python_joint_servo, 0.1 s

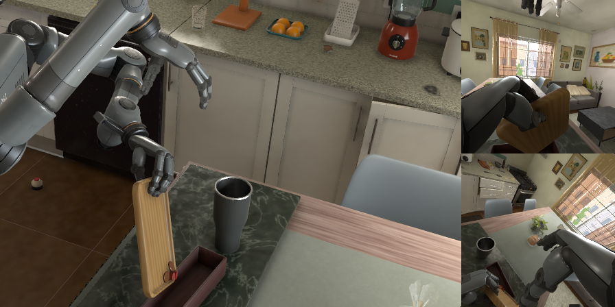R joints 99 78 -48 85 -92 100 -150, 532 -221 1518, 0 0 -100, 100 0 0, 96, tips 17 -13 122, 29 106 124, 6 107 125, -18 107 121. L joints 64 37 -73 118 5 -41 117, 486 -206 1262, 5 -79 -61, -89 24 -38, 3, tips 17 -35 123, 24 -55 125, 6 -53 124, -13 -50 120. Torso joints 820. Camera 640 -1405 2175, 1 83 -55, 99 5 9
right.servo_j([1.732, 1.368, -0.837, 1.486, -1.607, 1.747, -2.612])
right.gripper.move(0.096)
right.move_thumb(0.017, -0.013, 0.122)
right.move_index(0.029, 0.106, 0.124)
right.move_middle(0.006, 0.107, 0.125)
right.move_ring(-0.018, 0.107, 0.121)
left.servo_j([1.109, 0.646, -1.272, 2.058, 0.080, -0.707, 2.036])
left.gripper.move(0.003)
left.move_thumb(0.017, -0.035, 0.123)
left.move_index(0.024, -0.055, 0.125)
left.move_middle(0.006, -0.053, 0.124)
left.move_ring(-0.013, -0.050, 0.120)
torso.move(0.820)

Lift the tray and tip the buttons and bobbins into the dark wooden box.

right.servo_j([1.733, 1.368, -0.837, 1.486, -1.607, 1.748, -2.612])
left.servo_j([1.212, 0.655, -1.265, 1.992, 0.329, -0.669, 2.007])
left.gripper.move(0.000)
left.move_thumb(0.022, -0.073, 0.103)
left.move_index(0.022, -0.030, 0.112)
left.move_middle(0.006, -0.047, 0.121)
left.move_ring(-0.013, -0.045, 0.117)
